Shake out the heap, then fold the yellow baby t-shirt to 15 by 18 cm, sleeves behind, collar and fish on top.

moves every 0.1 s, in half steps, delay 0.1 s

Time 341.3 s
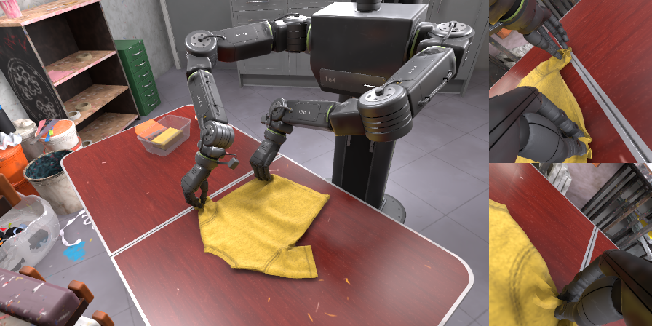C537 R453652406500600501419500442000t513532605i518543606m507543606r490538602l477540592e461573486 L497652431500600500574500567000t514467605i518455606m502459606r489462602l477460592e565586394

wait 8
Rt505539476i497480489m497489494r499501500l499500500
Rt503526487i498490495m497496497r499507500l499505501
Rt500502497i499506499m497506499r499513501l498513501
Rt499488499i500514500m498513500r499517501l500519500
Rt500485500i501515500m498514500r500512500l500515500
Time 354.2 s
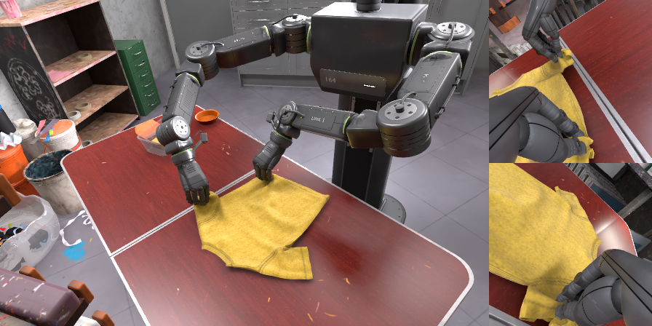C537 R456648406500600500549500413000t513533605i518544606m503542606r489538603l477540592e459582493 L497651431485598515573500568000t514467605i518455606m502459606r489462602l477460592e573592388

R523474483500486500500 L509494495523496524500
R527474482500484500500 L509492495525496524500
R529476480500484500500 L511494496525496526500
R531478478500482500500 L511492496525494526500
R534482477500482500500 L511494494525494526500
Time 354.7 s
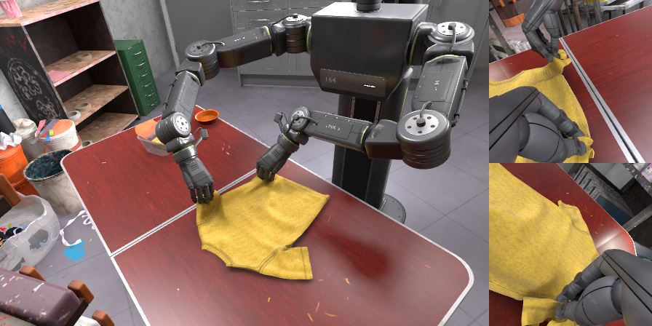C537 R461643402500600500557500418000t513533605i518544606m503542606r489538603l477540592e460581490 L498649430470591530571500570000t514467605i518455606m502459606r489462602l477460592e582597383

R534486475500482500500 L511492494525494526500
R536492475500482500500 L513494492524494528500e558536490
R536496475500482500500 L513494492524492528500e558536492
R536500475500480500500 L513494494526492528500
R534502473500480502500e518502460 L513494494526492528500
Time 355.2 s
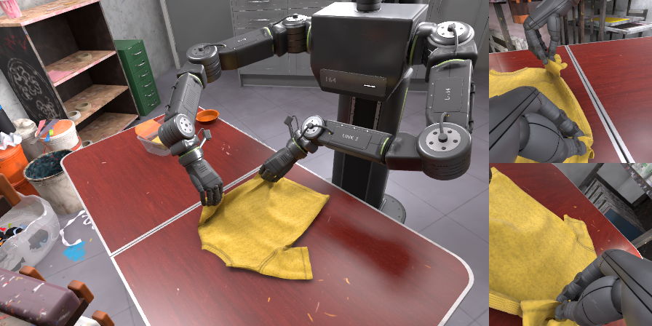C537 R467642397500600500566500425000t513533605i518544606m503542606r489538603l477540592e462581484 L499648429454578542568501573000t514467605i518455606m502459606r489462602l477460592e593604381

R534502475500480502500e518502458 L513496494525494526500
R534502475500482502500 L513496492522492527500
R532504476500484500500 L513496494521492525500
R529506478500486500500 L513498494521492525500
R527508480500488500500 L513498494519492525500
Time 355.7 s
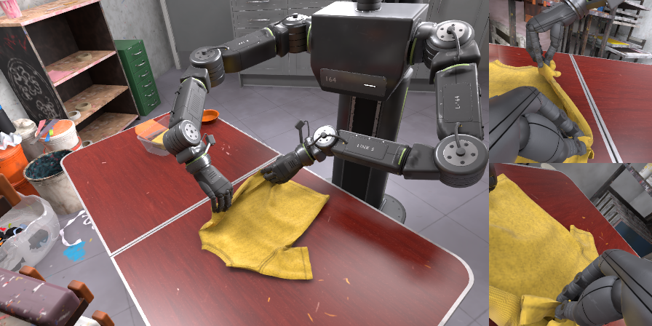C537 R473642392500600501575501434000t513533605i518544606m503542606r489538603l477540592e465582477 L501646428440562550564500577000t514467605i518455606m502459606r489462602l477460592e603612382

R525510481498490500500 L513498494519492525500
R525514483500492500500 L513498494519492523500
R522516485500494500500 L513498494517492523500e541540522
R520518487500494500500 L515500492515492520500
R518518488 L518502490514492518500
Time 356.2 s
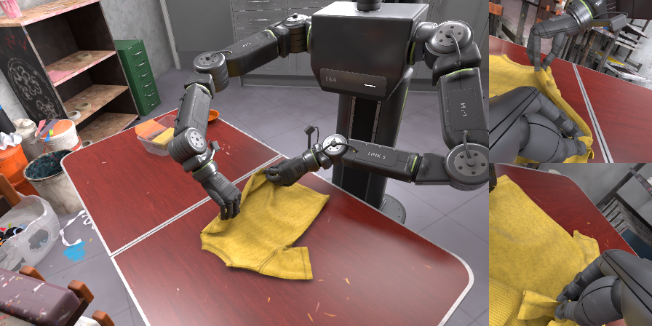C537 R477645388500600501579500439000t513533605i518544606m503542606r489538603l477540592e468584472 L502646427429546554560500580000t514467605i518455606m502459606r489462602l477460592e612621386

R516516490498496500500 L520502489512492516500
R513514492498496502500 L522504489510492514500
L517502492
hold
R504502501
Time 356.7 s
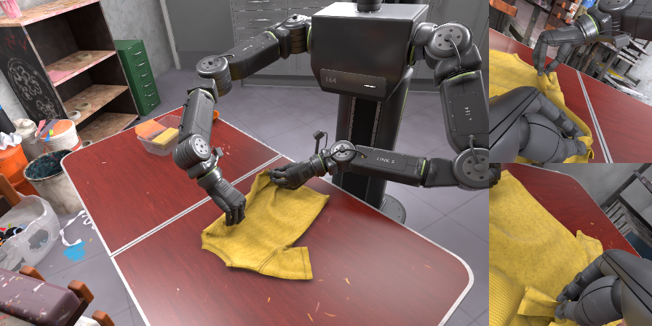C537 R479648386500600500580500441000t513533605i518544606m503542606r489538603l477540592e469586469 L505646425423535553556500583000t514467605i518455606m502459606r489462602l477460592e620626390

hold
hold
hold
R504500501 L504500499
R506500499 L507500497
R509502495 L509500495500500502500
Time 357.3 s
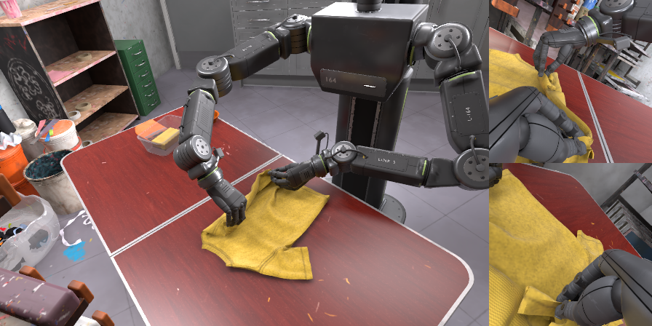C537 R480648386500600500581500441000t513533605i518544606m503542606r489538603l477540592e470586469 L506646425422535553556500583000t514467605i518455606m502459606r489462602l477460592e621627391

R509504493502500498500 L511500494
R511506494 L513500492
R511506492 L513500492
R511506492500498500500 L513500492
R511506492 L513500494
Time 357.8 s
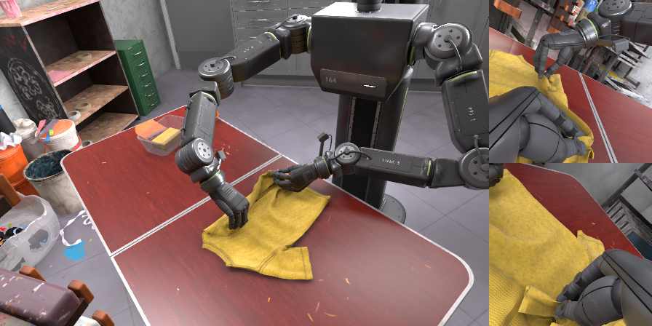C537 R481650385500600501581500441000t513533605i518544606m503542606r489538603l477540592e471587467 L508646423422534553556500583000t514467605i518455606m502459606r489462602l477460592e623627391

R511506494 L513500494
R509504495e508498487 L511500496
hold
hold
hold
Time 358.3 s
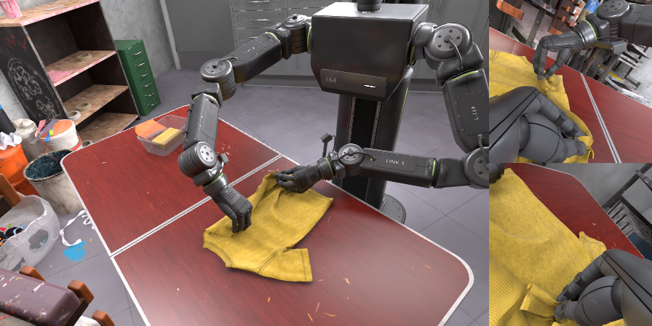C537 R483651383500600501581500441000t513533605i518544606m503542606r489538603l477540592e472588465 L510646422422534553556500583000t514467605i518455606m502459606r489462602l477460592e626626390

hold
hold
Lt504464479i497522489m502509494r500498500l499498500
L502498500t501482491i499509496m501499498r499490501l498494501
Lt499504498i499491500m500489500r499483501l497482501
Lt498514500i499487500m499486500r500484500l500484500
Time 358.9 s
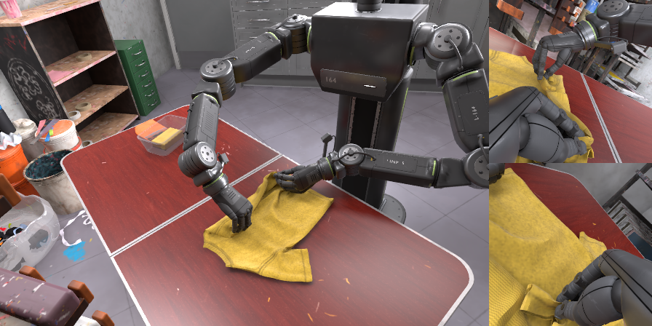C537 R483651383500600501581500441000t513533605i518544606m503542606r489538603l477540592e472587465 L510646422422534553556500583000t514466605i519454606m505456606r489457603l476457592e626626390

Lt498516500i499483499m499486499r501490499l500486499
Lt499513501i500490499r501493499l501493499
Lt500504500i500497499m500496500l501495499
Li500502500l501498500
Li500502500
